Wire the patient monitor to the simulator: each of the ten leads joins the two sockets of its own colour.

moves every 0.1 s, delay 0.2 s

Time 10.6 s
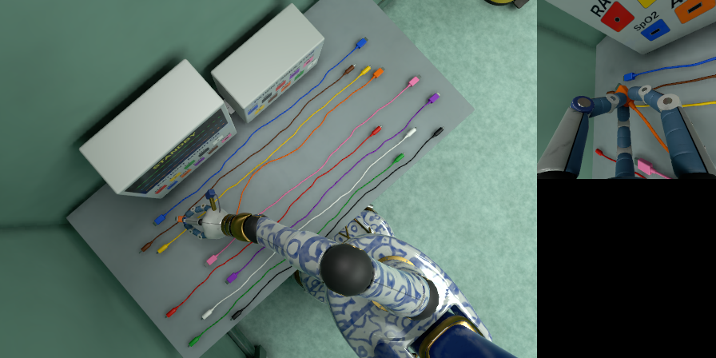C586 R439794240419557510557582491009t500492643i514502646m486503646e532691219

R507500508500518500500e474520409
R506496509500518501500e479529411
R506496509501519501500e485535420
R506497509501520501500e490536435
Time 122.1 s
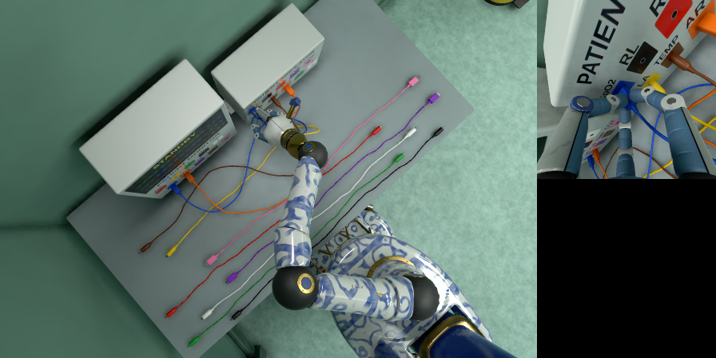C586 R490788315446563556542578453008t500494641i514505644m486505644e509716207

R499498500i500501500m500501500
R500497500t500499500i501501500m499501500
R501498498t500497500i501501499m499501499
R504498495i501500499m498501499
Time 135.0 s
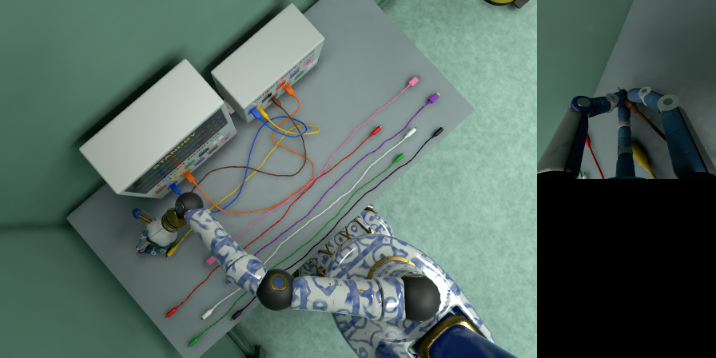C586 R402809220434559452548581534007t500490644i512503645m488503645e500744199

R519470497500508500500t500501500
R528473506500513500500
R533482515500516500500i489498494
R533494523500517500500i488498494e509479477
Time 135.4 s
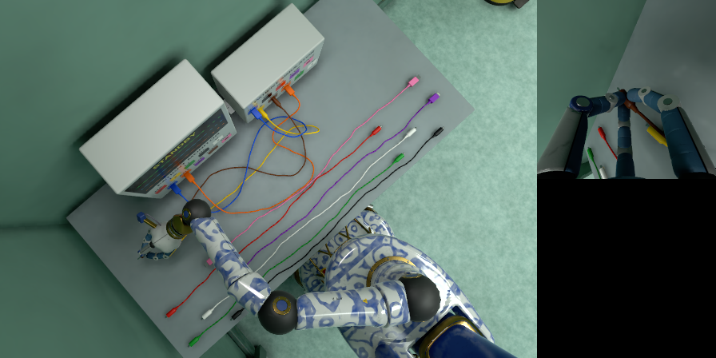C586 R408797219430558459550581530008t500490644i512503645m488503645e501734188

R534500528500519500500t500500501e508484481
R534500528500519500500m512498495e508485484
R534500527500519500500e507488487
R533500528500519501500e506491488
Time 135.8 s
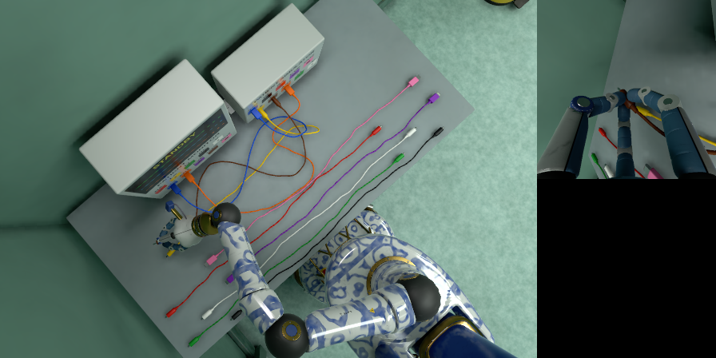C586 R423794228421558478555582516008t500490645i512503645m488503645e506723178

R533500528500519501500m512498494e506491490
R532500527500519500500e506491492
R529501527500519500500e505494492
R525501526500519500500e504497491
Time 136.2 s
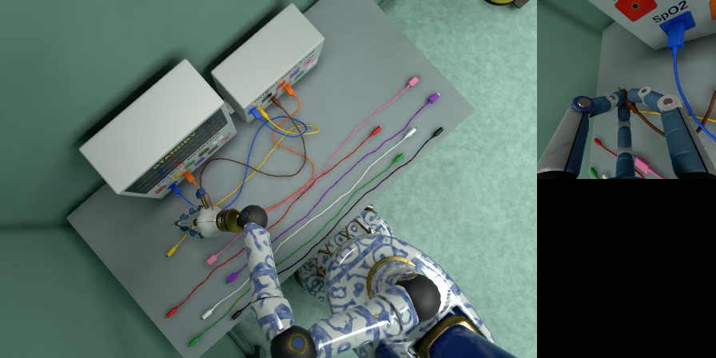C586 R437794240418557500557582500008t500490645i512503645m488503645e508718173

R523500525500519500500e503499491
R522499524500519500500
R522500524501519500500
R521500524501519500500
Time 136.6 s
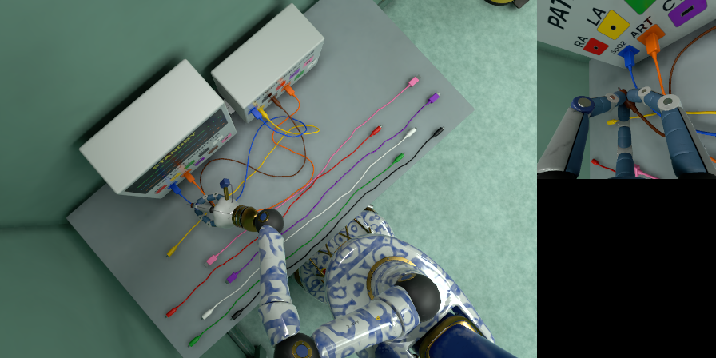C586 R448794251420556522554583485008t500490645i512503645m488503645e510717170

R521500524500519501500
R522500524500519501500e501503493
R522500524500519500500e501504493
R521500524501519500500m513498493e500504495
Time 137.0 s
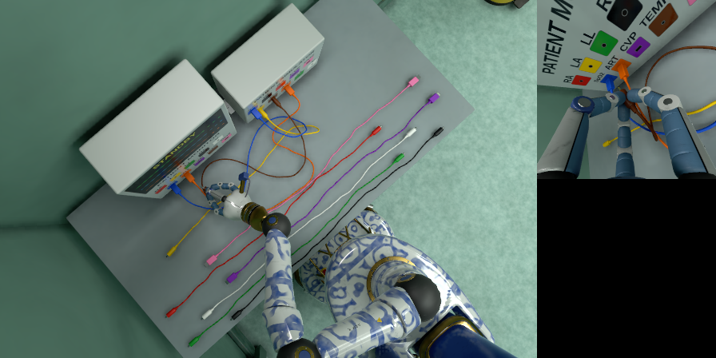C586 R457794262429556543547583471008t500490645i512503645m488503645e511715168

R520502526501519500500e498508497
R517506526500518500500m512498494e494519496
R507514524500513500500e489533498
R497519522500508500500e486542502
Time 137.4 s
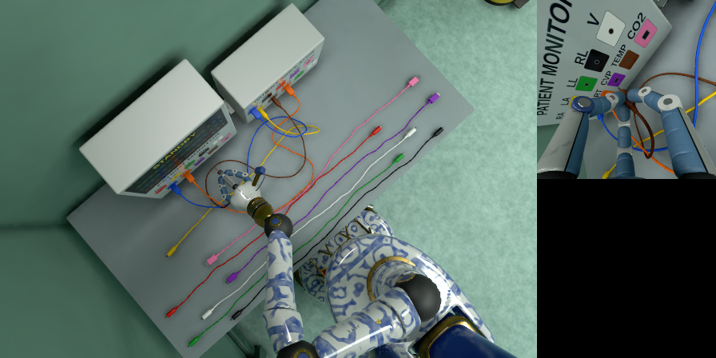C586 R467795273443555560538583460007t500490645i512503645m488503645e511718166

R493519517500504500500e489537502
R494515510
R496508504
hold
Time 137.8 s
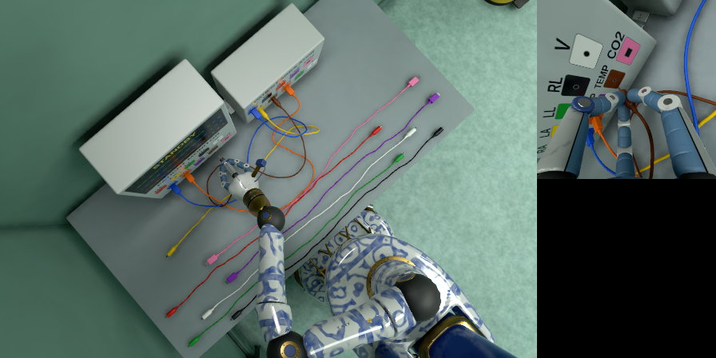C586 R466802282449555566533583456008t500490645i512503645m488503645e506732166

Rm513498494
hold
Rt500501499i486497493m515497492
R500499501501499500500t500502498i485496491m517496490
R499499501i484496491
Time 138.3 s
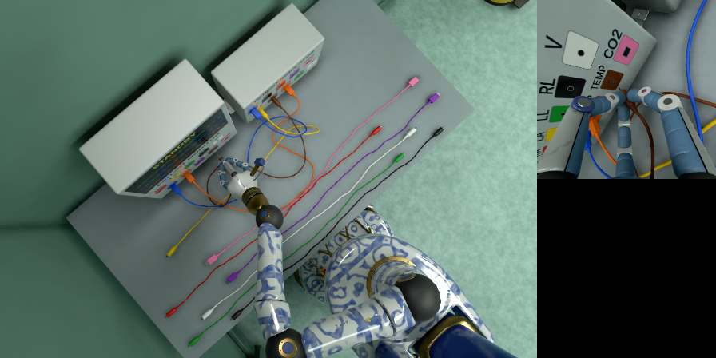C586 R465803282449555566533584456008t500490645i512503645m488503645e505735167

R498500502501499500500t500502499
R497500504m516497491
R496499505
R496499504
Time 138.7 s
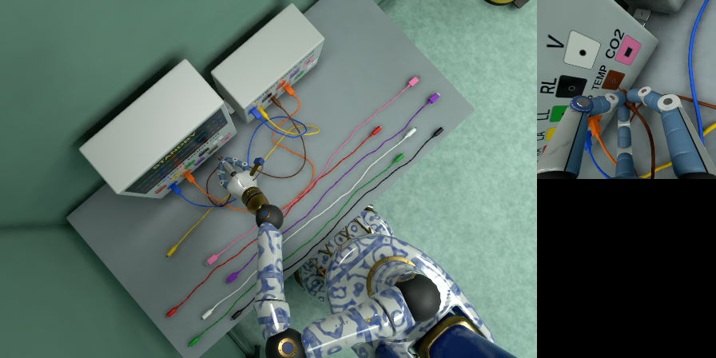C586 R465803283448554566533584457007t500490644i512503644m488502644e505736167

R497500504m517497491
R497500504
R496500504
R497499504
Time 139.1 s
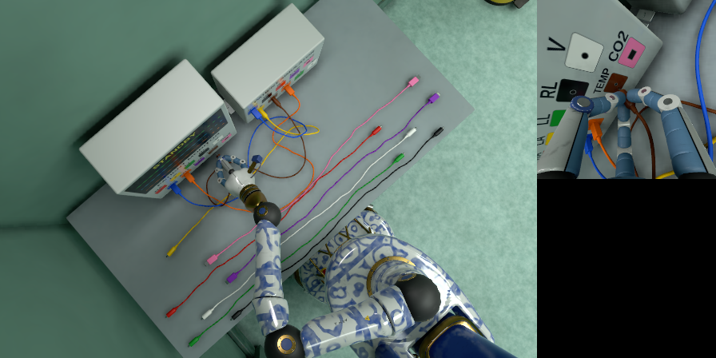C586 R463803285448554566533584457007t500490644i512503644m488502644e505736169

R498498504
R498498503
R497499503i484496491
R497499503
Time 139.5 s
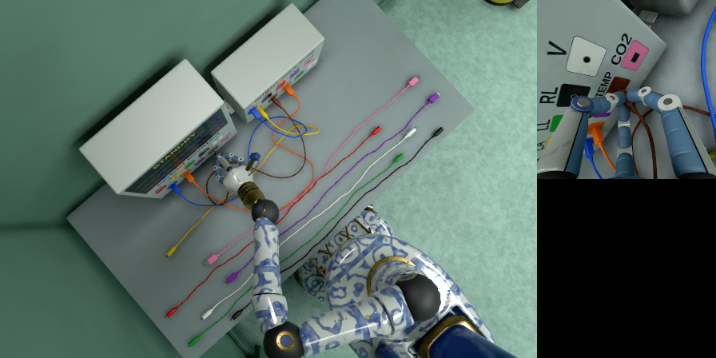C586 R462803286448554566534584457007t500490644i512503644m488502644e504735171

R497500503
R497500504
R497500504
R498500504
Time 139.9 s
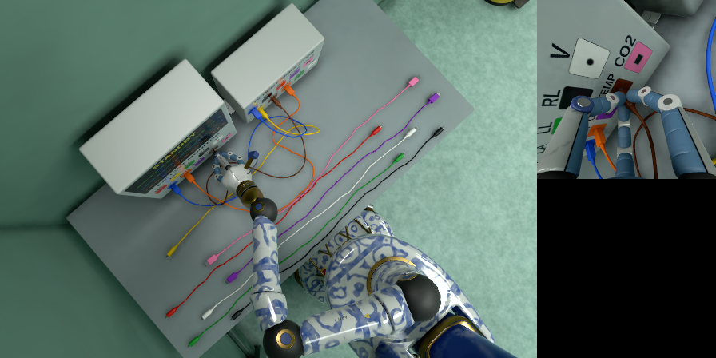C586 R461803287448554566534584457007t500490644i512503644m488502644e504735172

R498500504t500501500
hold
hold
R500500501t500501499i482494489m520495488
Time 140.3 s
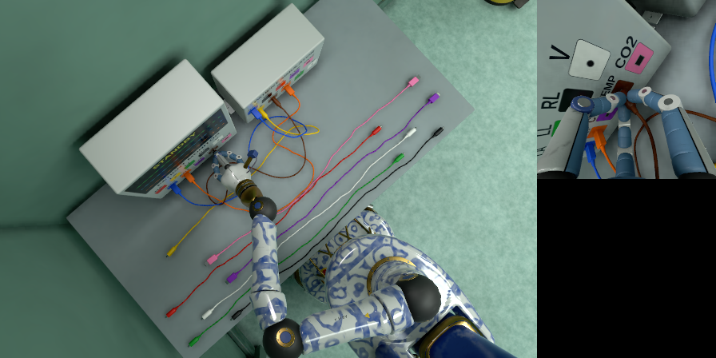C586 R460803288448554566534584457006t500491644i512503644m488503644e504735173

R501500499i486495492m515495491
Rt500501500i495498498m506499498
Rt500500501i500501500m500501500
Rt500499500i501501500m499501500
Rt500498500i501501500m499501500
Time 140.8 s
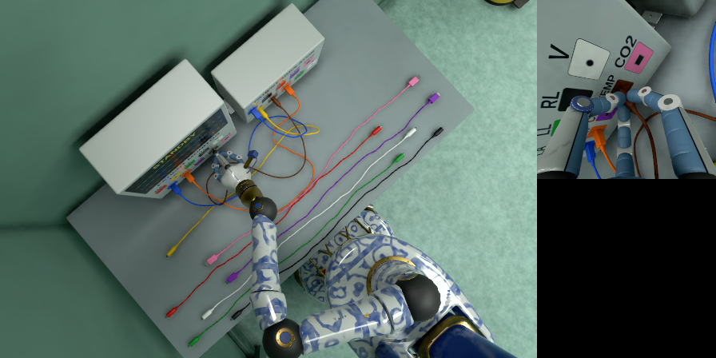C586 R461803288448554566534584457007t500490644i512503644m488503644e504735173

Ri501501500m499501500
Rt500498500
hold
R501500499501500500500i499500500
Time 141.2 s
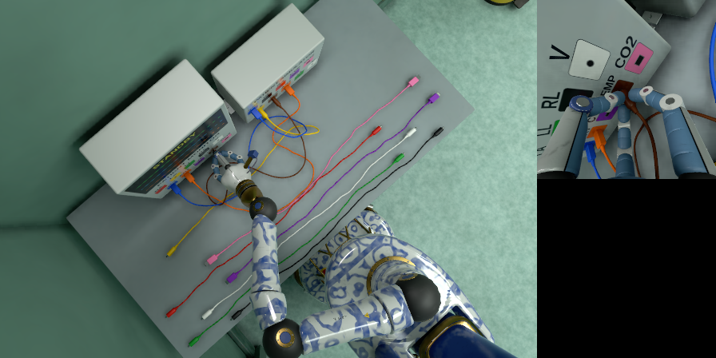C586 R461803288448554566534584458011t500489644i514504645m485504645e504735173

R504501496503499502500
R507503492505499505500t500501500m501500500e502539478
R508505491507498506500
R507508492507498505500t500497502i501503502m501504501e519603469
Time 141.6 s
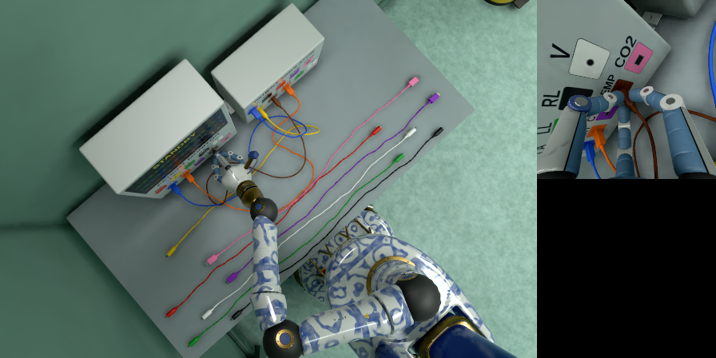C586 R461803287447552567533585459012t500488644i514505645m485504645e504737171

R506510494506499505500t500501502i498502502m504502501e531617477
R502509494505499504500t500497501e539605491
R501507496503499503500t500499500i496499500e530566500
R500505498i495498500m504498500e515529501
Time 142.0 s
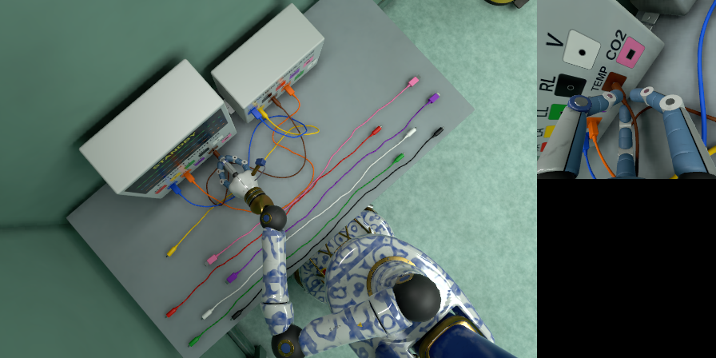C586 R464805284442542570527591468014t500485646i514507646m486507646e511773159

Ri496497500e504508501
R499501500i496497500m504498500
R498499501i495497500m504498500
R498498502i495498500m504498500
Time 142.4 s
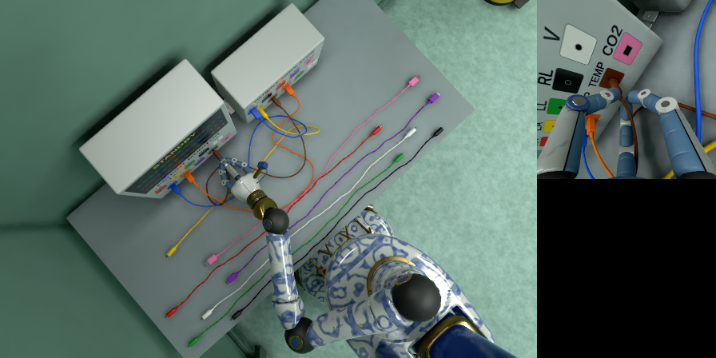C586 R464805283441538571524593471012t500481647i509506647m490506646e518789159

R498498503i495497499m504498500
R497499503t500501500i494497499m505497500
R497500504t500502500i496498498m504498498
R496500505t500510496i486492491m513492491
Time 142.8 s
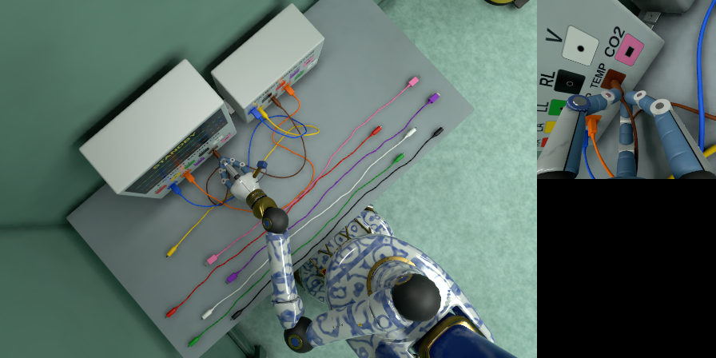C586 R464805284441538571524593471005t500483647i506503648m492504647e518789160

R495501507t500518491i477486481m523486482
R495502508500499500500t500516492i478486482m522486483
R494502508t500516491i477486481m522485482
R494502508t500517491i476486480m523485481e498502508
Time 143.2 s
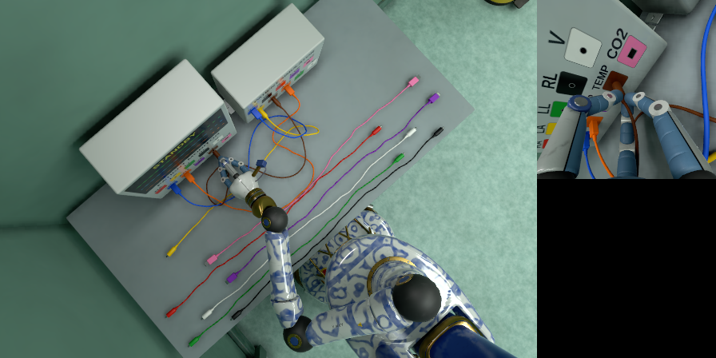C586 R463804285440537571524593471001t500486646i504503647m495505647e517788161

R495503507t500518491i475485480m524485481
Rt500518491i474484479m524483480
Ri473484478m525483479
Rt500519490i472484476m526482478
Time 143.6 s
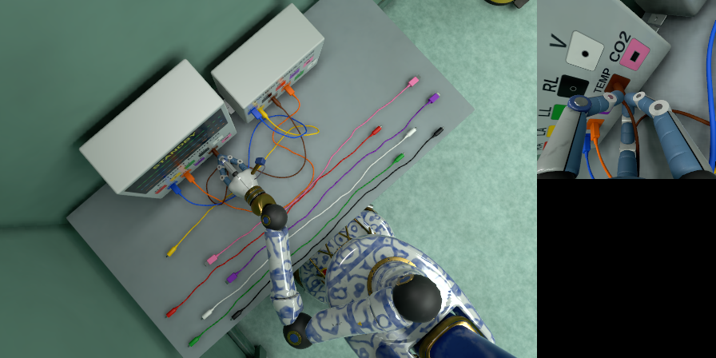C586 R462804286440537571524593472000t500487645i504503647m496505647e517790163

Ri472484476
R498502503t500515493i478487482m519485484
R500499500t500508498i491495492m507492493e496491497
R501498500t500497501i508505498m491502499e495490497
R501498500t500491501i514508499m486504500
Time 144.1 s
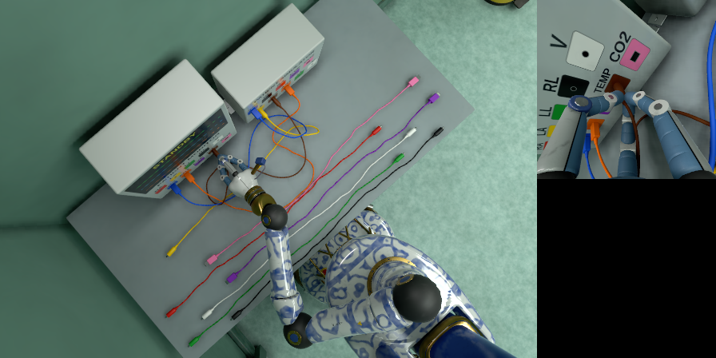C586 R463804286439537571524593472000t500487645i504502647m497506647e517790162

R501498499t500490501i516508500m484504500
R502497498t500492501i510506501
R504497495t500498501i503502501m496502501
R507497492t500501500m501500500
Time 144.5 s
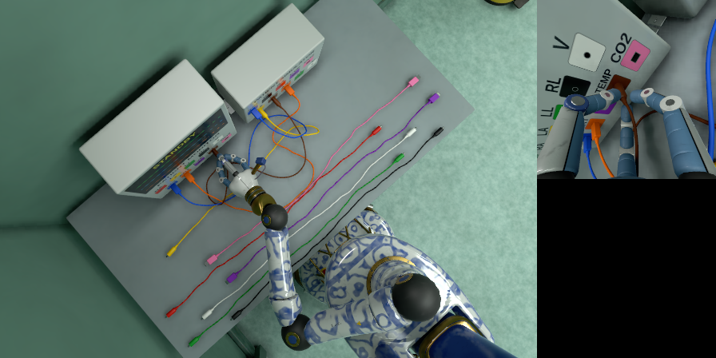C586 R463803286440537571524593472020t500481646i515509646m485509646e516787162

R512495486m502500500
R516491480500499500500
R512480474500494500500e503484480
R504468472499488499500e491463485
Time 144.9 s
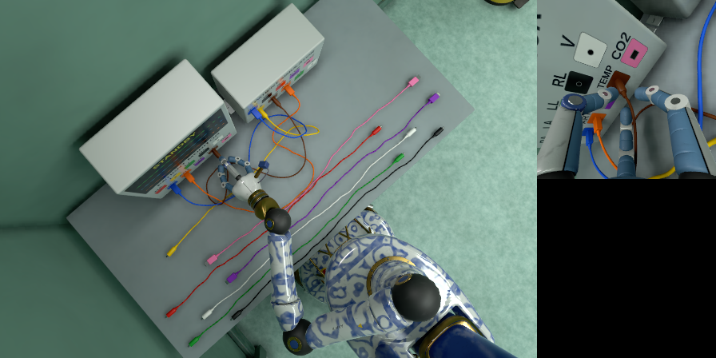C586 R466801282440538571524593471026t500479647i518511647m481510646e517786158

R495468474498484498500e484453493
R489476477498482498500e483454501
R486487479499481498500e485462508
R485496479499481498500e488473510
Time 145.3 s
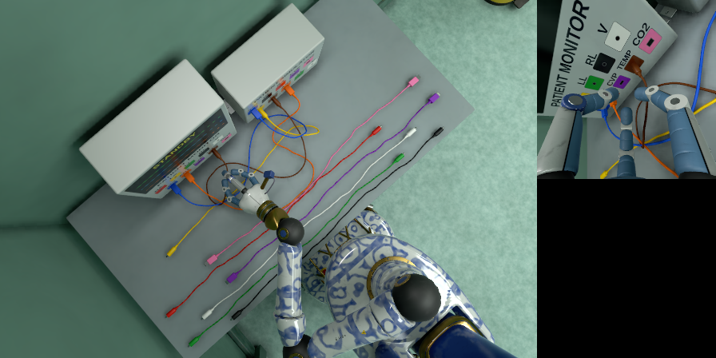C586 R468791271431539561530592474026t500479646i518511647m482511646e516774151

R485500480499481497500e490484513
R485502480499481497500e491488513
R485502480499480498500e490484514
R485502479499481498500e491481515
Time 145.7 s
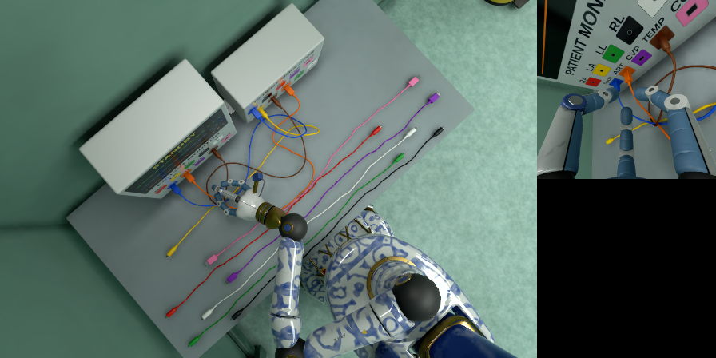C586 R462789261419543540539590482026t500479646i518511647m482511646e511763154

R485502479499481497500e491477517
R486502480499481497500e491477517
R485502481499481498500e492480517
R485502481499481498500
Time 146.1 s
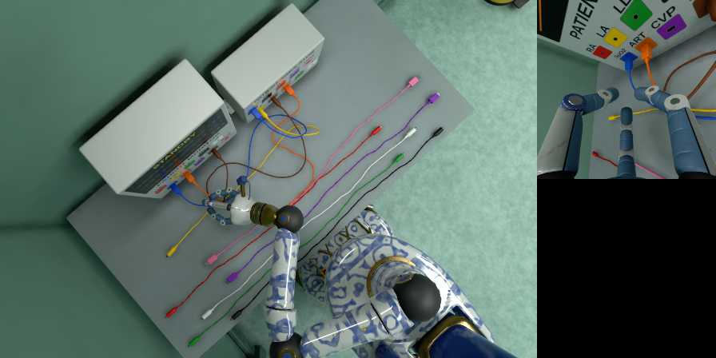C586 R455790252413547517546588493026t500479646i518511647m482511646e507755160

R485503482500481497500
R484504484500481497500
R484504485500481497500
R484504486501481498500
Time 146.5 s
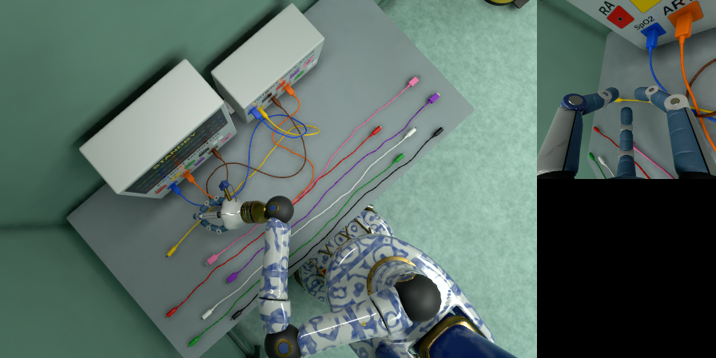C586 R448792243414550493549587505026t500479646i518511647m482511646e504750166

R484504487501481498500
R484504486501482498500e496457528
R484504486501482498500e497454528
R484502485501481498500e499475524
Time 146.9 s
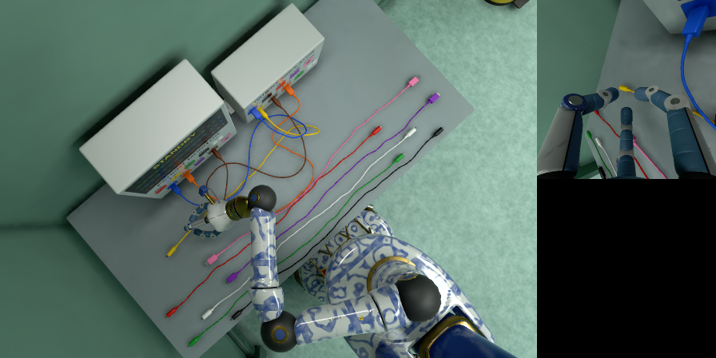C586 R441794236421553470549585520026t500479646i518511647m482511646e502751174

R484507486502481496500e498496523
R482509484502482497500e498498523
R483513483501485498500e499499519
R484519483501489499500
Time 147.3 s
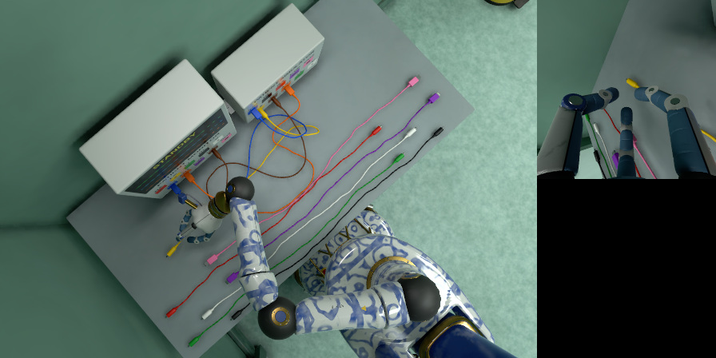C586 R434796229434556451545583534026t500479646i518511647m482511646e501739185

R488519486501493499500
R491516490501496499500
R496509494500498500500
hold
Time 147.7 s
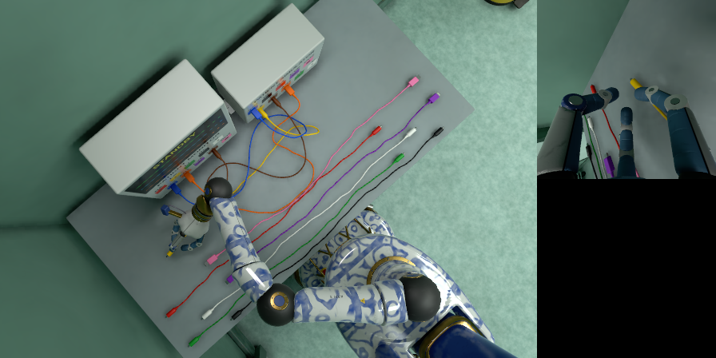C586 R428803222445559441540581543026t500479646i518511647m482511646e500741191

hold
R500499500
hold
hold
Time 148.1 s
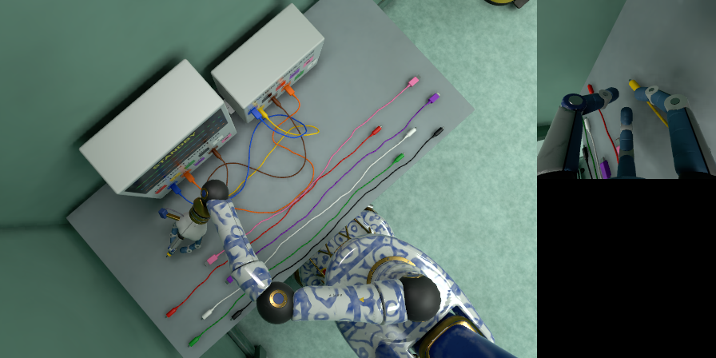C586 R427806221446559440539581544026t500479646i518511647m482511646e500742192

R500499500
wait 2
R497502499
R494506498500501500500
R492509497
R492511496500502500500
R493511497
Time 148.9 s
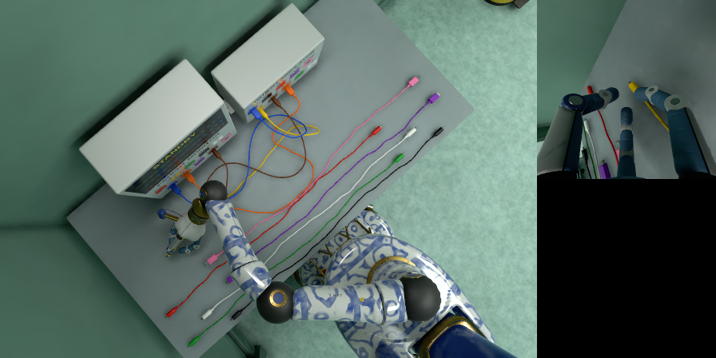C586 R425806220446559440539581544026t500479646i518511647m482511646e500743192

R496510497
R498507498e499509499
R499505499t500502500i498498500m502499500e500507498
R500506499t500508500i496497500m507496500
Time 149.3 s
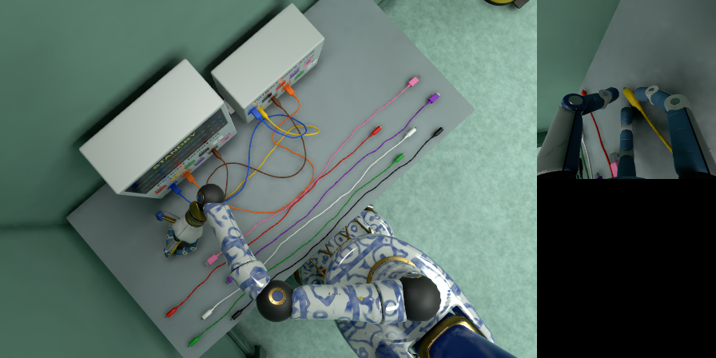C586 R422811219445559441540581543026t500479646i518511647m482511646e500745192

R500506500t500504500i496497500m508495500
R500505500t500505500i495498500m504498500
R500505500t500504500i495499500m504499500
Rt500502499i497501499m503501499
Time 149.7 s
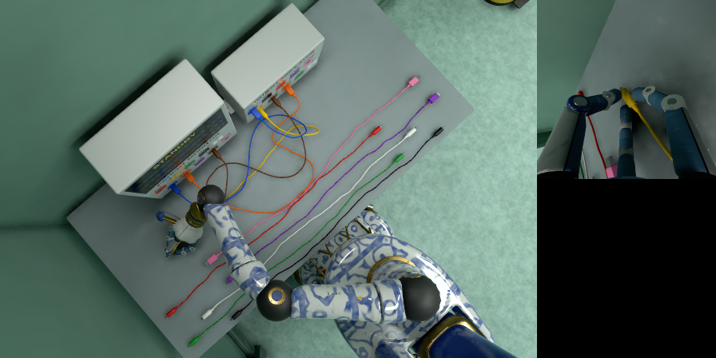C586 R422813218444559441540581543015t500485646i515507646m486507646e500748192

R500504499t500504498i493500497m507499497
Rt500506496i489499494m511498494
Rm511498495
R500500500i490500496
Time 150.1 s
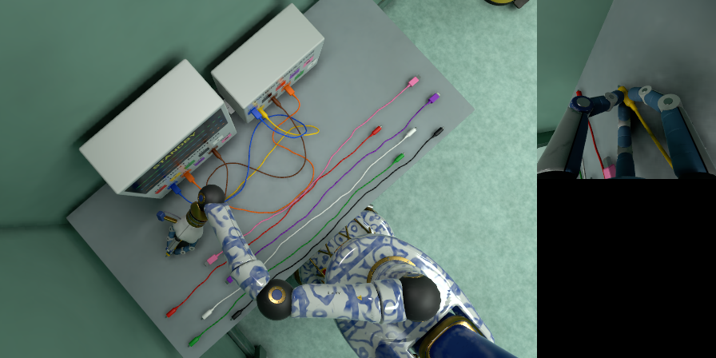C586 R422814219444559441540581543010t500488646i514503646m488503646e500748193

R500496500t500504498
R500491500
R500488500t500502499i490498495
R500487500
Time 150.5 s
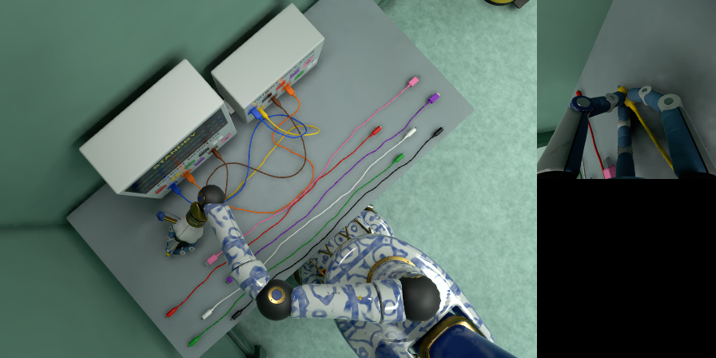C586 R422814219444559441540581543007t500490644i513503645m489503645e500748192

R500488500
R500492500m511497494
hold
hold
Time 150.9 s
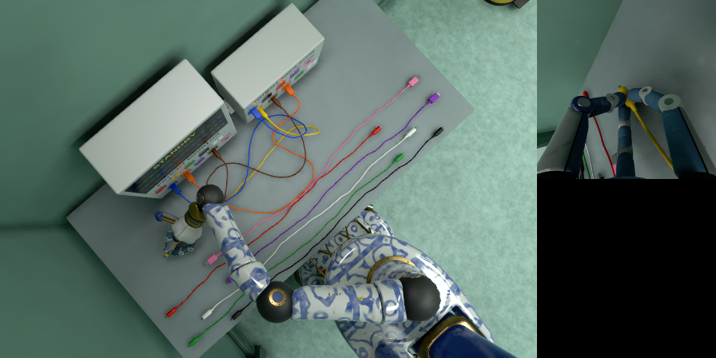C586 R422809218444559441540581543007t500491644i513503645m488503645e500744192

Rm511498495
Ri489498495
R500497500t500501500
R500491500e500497498
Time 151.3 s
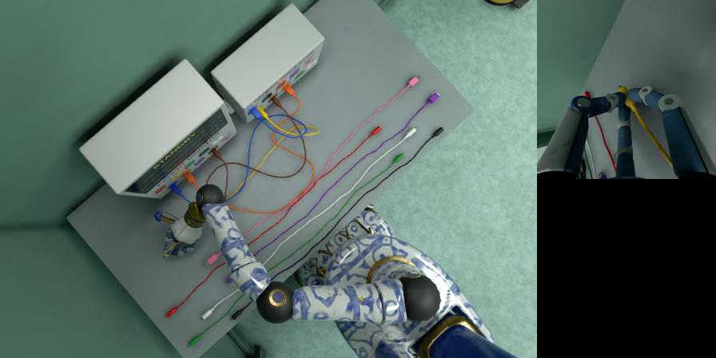C586 R422808218444559441540581543007t500491644i513503645m489503645e500744192

R500482501500502500500e500493495
R500472501500503500500m512498494e501485493
R501464503500506500500e503477489
R504461508500510500500e505472485
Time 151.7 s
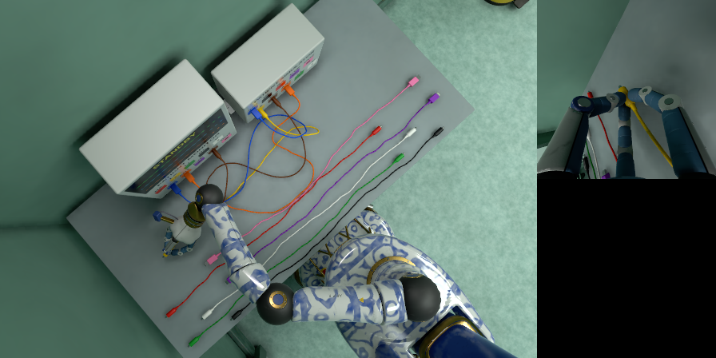C586 R422805219444559442541581543007t500491644i513504645m489503645e500742191

R508466512500515500500e506473481
R511476514500518500500e507477478
R512485516500519500500e507483479
R512488516500519500500e508485479
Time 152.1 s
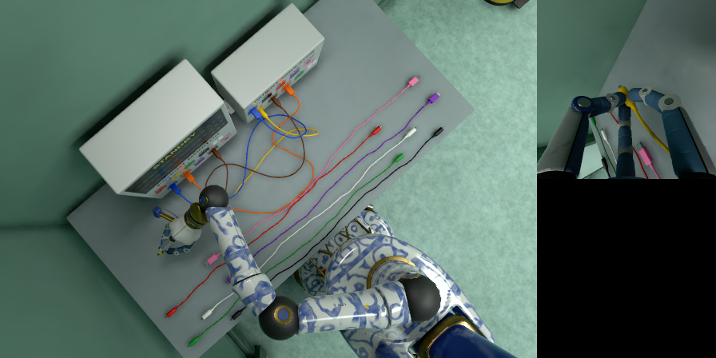C586 R424790222436559450546581536007t500491644i513504645m489503645e502732185

R512488516500520501500e508486479
R512488515500520501500e509486479
R512489515500520500500e509488480
R511489516500519500500e510488480
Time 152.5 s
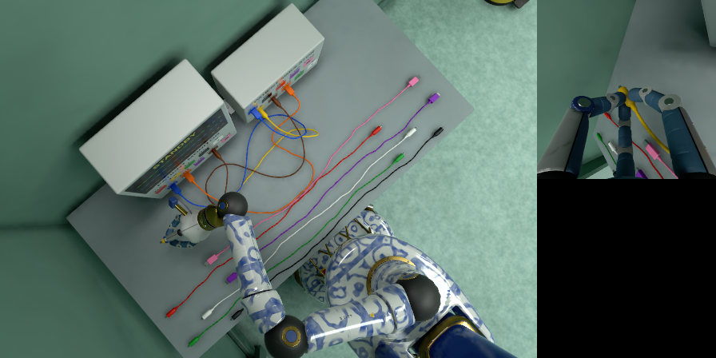C586 R429784229424558470554581522007t500491644i513503645m489503645e506725175

R511491515500520500500e510491479
R510494514500520500500e510494478
R509497512500520500500e509498478
R508499512500520500500e509499479
